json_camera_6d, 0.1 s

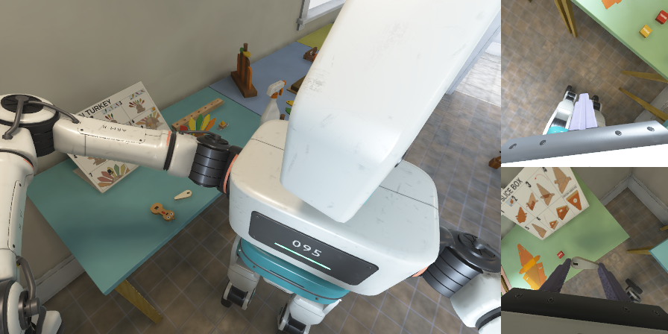R -304 359 351, -22 84 50, -12 -53 84, 67. L 79 414 440, -8 65 75, -99 1 -11, 0. Base. Camera 820, 7 -65 -75
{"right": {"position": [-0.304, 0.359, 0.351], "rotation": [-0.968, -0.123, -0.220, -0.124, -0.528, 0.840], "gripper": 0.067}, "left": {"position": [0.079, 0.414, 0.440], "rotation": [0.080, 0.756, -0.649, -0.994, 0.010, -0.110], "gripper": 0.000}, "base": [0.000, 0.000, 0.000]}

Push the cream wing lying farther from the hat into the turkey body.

{"right": {"position": [-0.303, 0.358, 0.351], "rotation": [-0.968, -0.123, -0.220, -0.124, -0.527, 0.841], "gripper": 0.058}, "left": {"position": [0.079, 0.414, 0.441], "rotation": [0.080, 0.756, -0.650, -0.994, 0.010, -0.110], "gripper": 0.000}, "base": [0.000, 0.000, -0.046]}
